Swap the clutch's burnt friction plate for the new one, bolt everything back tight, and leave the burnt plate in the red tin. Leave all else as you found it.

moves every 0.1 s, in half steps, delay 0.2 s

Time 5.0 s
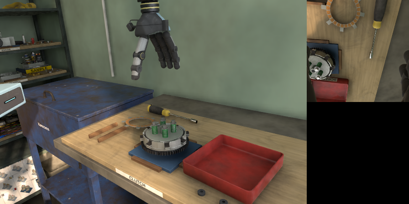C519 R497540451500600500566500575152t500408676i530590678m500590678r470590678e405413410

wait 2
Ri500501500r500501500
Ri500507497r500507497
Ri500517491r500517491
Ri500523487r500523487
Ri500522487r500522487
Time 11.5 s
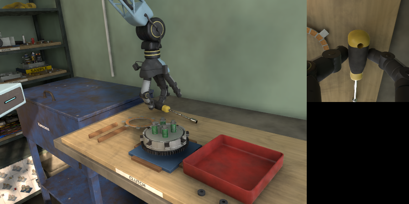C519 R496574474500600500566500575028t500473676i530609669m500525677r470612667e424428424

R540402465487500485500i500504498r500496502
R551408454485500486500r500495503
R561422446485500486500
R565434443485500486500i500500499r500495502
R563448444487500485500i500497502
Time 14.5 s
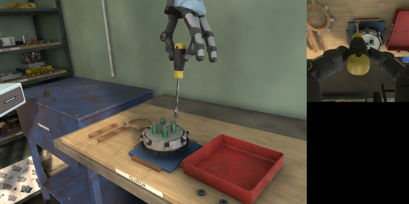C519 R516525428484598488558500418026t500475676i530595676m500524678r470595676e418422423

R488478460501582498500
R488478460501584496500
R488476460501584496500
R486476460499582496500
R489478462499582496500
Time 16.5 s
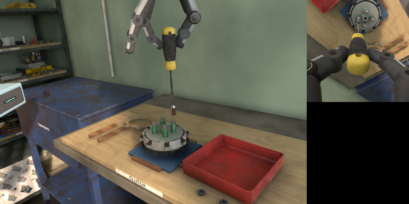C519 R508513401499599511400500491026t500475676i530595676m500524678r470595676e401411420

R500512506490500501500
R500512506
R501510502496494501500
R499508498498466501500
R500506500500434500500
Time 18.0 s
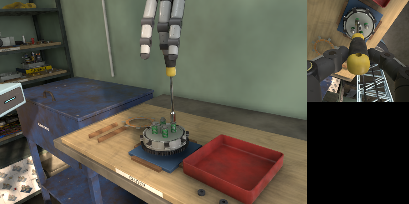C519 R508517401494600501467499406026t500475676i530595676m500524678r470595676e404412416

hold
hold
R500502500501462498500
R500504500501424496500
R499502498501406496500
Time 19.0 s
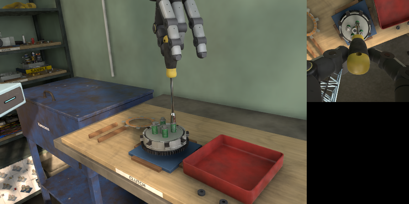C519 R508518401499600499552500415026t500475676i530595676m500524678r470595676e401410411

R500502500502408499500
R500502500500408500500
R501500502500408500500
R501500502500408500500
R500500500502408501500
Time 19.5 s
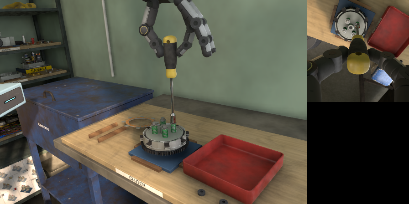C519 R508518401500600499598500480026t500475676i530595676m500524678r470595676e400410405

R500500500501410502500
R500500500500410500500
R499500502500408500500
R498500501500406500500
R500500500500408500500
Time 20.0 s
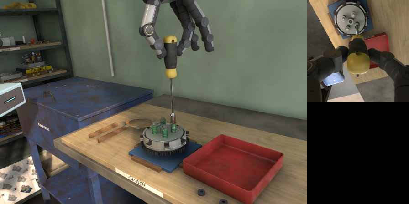C519 R508518402500600499581500559026t500475676i530595676m500524678r470595676e400410400

R500500500501408502500
R498500501501408502500
R500500500500408500500
R498500501500408500500
R498500501500408500500
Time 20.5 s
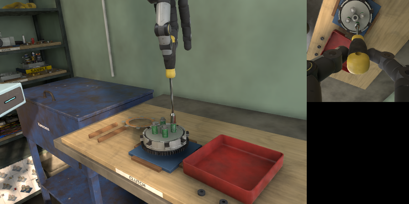C519 R508518402500600500510500599026t500475676i530595676m500524678r470595676e399410395

R499500498500408500500
R499500498500408500500
R500500500501408502500
R500500500501408502500
R499500498500408500500
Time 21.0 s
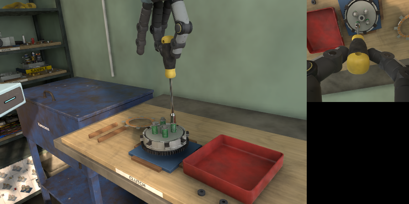C519 R508518402500600500433500575026t500475676i530595676m500524678r470595676e399411389

R498500501500418500500t500510497m500486496r500499500
R500502500500452500500t500502499m500497499r500499500
Rt500499500m500501500r500501500
Rr500501500
Rt500499500
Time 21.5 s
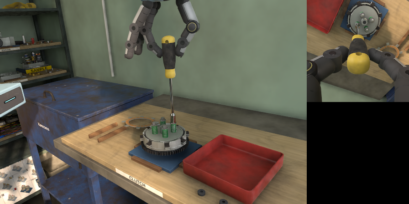C519 R508518401500600500404500528028t500474676i530595676m500525678r470595676e400412384

Rt500499500m500501500
Rt500496500m500503500
Rt500493500i500512493m500506500r500512494
Rt500494500i500517491m500505500r500517491
Rt500497500i500523486m500502500r500517490
Rr500516489
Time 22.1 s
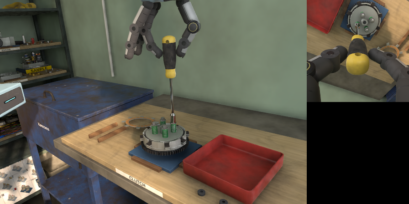C519 R508519401500600500404500529038t500469676i530601673m500530678r470602673e400412384

Rr500513490
Ri500505496
Ri500505496r500505496
Ri500505496
Ri500504496
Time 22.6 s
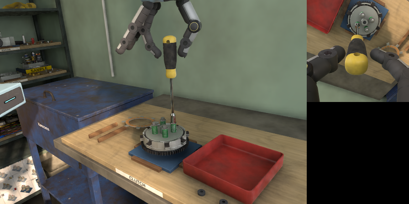C519 R508519401500600500404500529041t500467676i530620661m500531678r470623659e400412384

hold
R500498500500510500500
R500498500500542500500
R501500502500574500500
R501500502500590500500
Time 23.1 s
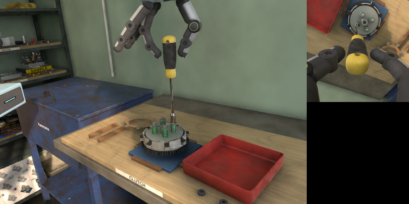C519 R508518401500600500406500535041t500467676i530624657m500531678r470624657e400412385

R500500500500590500500
R499498498498590501500
R500500500498590501500
R502500501500590500500
R502500499500590500500
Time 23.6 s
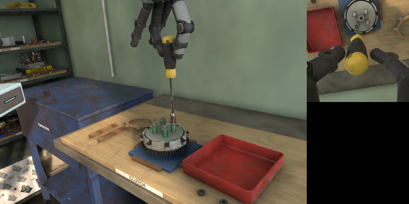C519 R508518402500600500459500591041t500467676i530625657m500531678r470624657e400411392

R499498498500590500500
R500498500500590500500
R500498500499590498500
R499500498500590500500
R500500500500590500500
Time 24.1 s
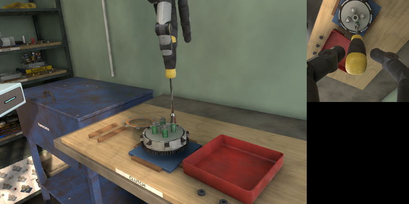C519 R508518402500600500539500592041t500467676i530625657m500531678r470624657e400410397

R500500500500590500500
R500500500500590500500
R499500498500590500500
R501500498500590500500
R500500500500590500500
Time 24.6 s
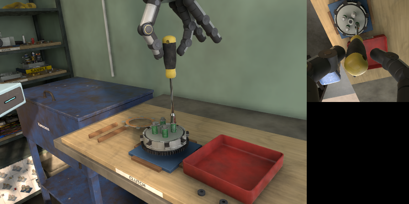C519 R508518401500600500594500534041t500467676i530625657m500531678r470624657e400410402

R498500501500590500500
R498500501500590500500
R499500498500590500500
R499500498500590500500
R500500500500590500500
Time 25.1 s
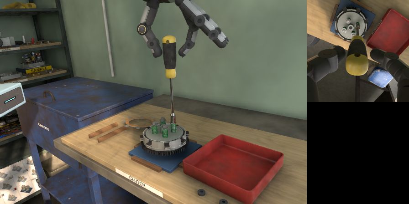C519 R508518401500600500589500455041t500467676i530625657m500531678r470624657e400410407

R500500500500590500500
R500498500500590500500
R499498498498590501500
R498500499500590500500
R500500500500590500500
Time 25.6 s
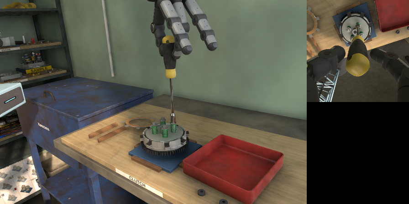C519 R508518401500600500528501404041t500467676i530625657m500531678r470624657e400410413

R500500500500590500500
R500498500500590500500
R498500501498590501500
R498500501498590501500
R500500500500590500500
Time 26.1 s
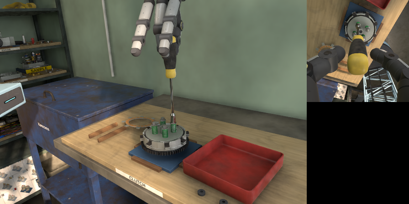C519 R508518401500600501449500414041t500467676i530625657m500531678r470624657e401411418

R500500500499590498500t500504500m500497500
R499500498500590500500t500507500m500493500
R501500502500578500500t500505500m500495500
R500500500500546500500t500505500m500495500
Rt500501500m500498500
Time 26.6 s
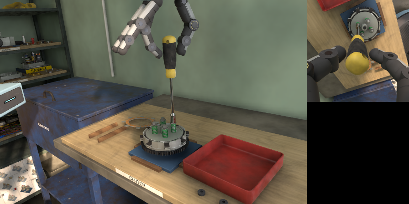C519 R508518401500600501402500478033t500471676i530625657m500527678r470624657e401412424

Rt500506498i500497503m500490497r500498501
Rt500511496i500493506m500482493r500494505
R500500500500488500500t500514495i500493506m500478492r500493506
R500498500500456500500i500492506r500492506
R499498498500426500500t500514496i500492506r500492506
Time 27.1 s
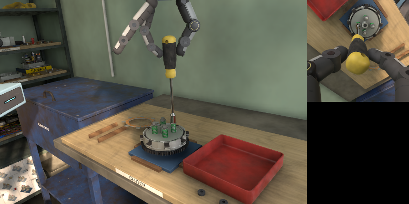C519 R508518401500600500400500490028t500473675i530621660m500525677r470621660e401412424

R499500498500412500500i500492506r500492506
R500500500500410500500i500492505r500492505
R501500502500410500500i500492505r500492505
R502500499500410500500i500492505r500492505
R499500498500410500500i500492505r500492505
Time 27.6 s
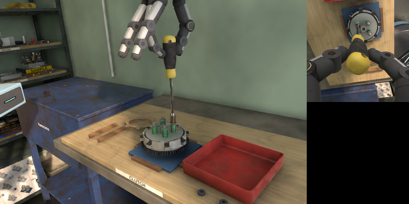C519 R508518401500600500429500430028t500473675i530609669m500524677r470608669e401411419

R500500500500408500500i500492504
R501500502500408500500
R500500500500410500500
R500500500500410500500i500496501
R500500500500410500500
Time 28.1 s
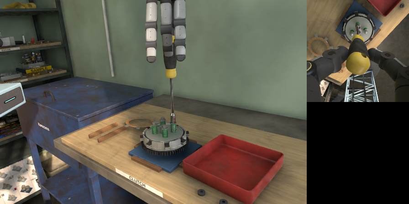C519 R508518401500600500503500400028t500474675i530598675m500524677r470599675e400410413

R500500500500410500500
R500500500500410500500
R500500500501410502500
R500500500501410502500
R502500499500410500500
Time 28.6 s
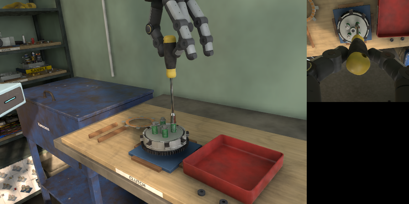C519 R508518401500600500575500434028t500474675i530594676m500525678r470599675e400410408

R500500500500410500500
R501500502500410500500
R501500502500410500500
R498500501500408500500
R498500501500408500500
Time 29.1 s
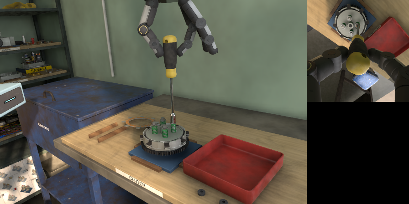C519 R509518402500600500600500510028t500474675i530594676m500525678r470599675e400410403

R500500500500410500500
R500500500500410500500
R500500500500410500500
R500500500500410500500
R498500501501410502500
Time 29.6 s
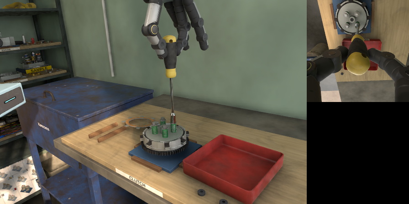C519 R508518402500600500561500580028t500474675i530594676m500525678r470599675e399410398

R498500501501410502500
R500500500500410500500
R500500500500410500500
R500500500500410500500
R500500500502410499500
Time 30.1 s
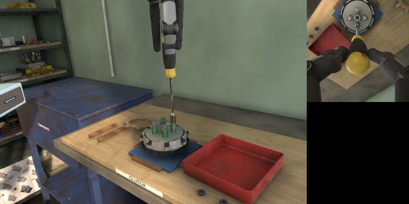C519 R508518402500600500483500599028t500474675i530594676m500525678r470599675e399410393

R499502498500410500500
R498502499500410500500
R500500500500410500500
R500500500500420500500t500509497m500486495
R500502500500452500500t500502499m500497499
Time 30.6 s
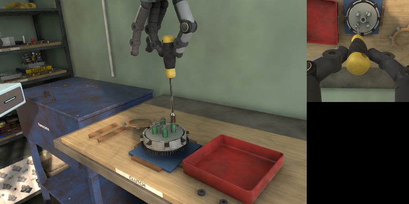C519 R508518402500600500417500555028t500474675i530594676m500525678r470599675e399411387

Rt500499500m500501500
hold
Rt500499500
R500500500t500499500m500501500
Rt500496500i500504498m500503500r500503498
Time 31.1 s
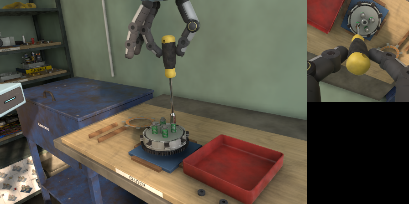C519 R508518401500600500404500529032t500472676i530594676m500527678r470599675e399412385

Rt500495500m500504500
Ri500505498r500504498
Rt500498500i500514493r500512492
Ri500519489r500515490
Ri500519488r500514490
Ri500513490r500513490
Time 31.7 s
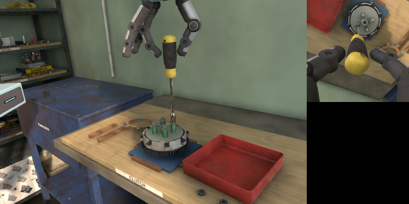C519 R508518402500600500404500529040t500467676i530608669m500531678r470610668e399412385

Ri500509493r500509493
Ri500506495r500506495
R500500500500510500500
R500500500500542500500
R500500500500574500500r500503497
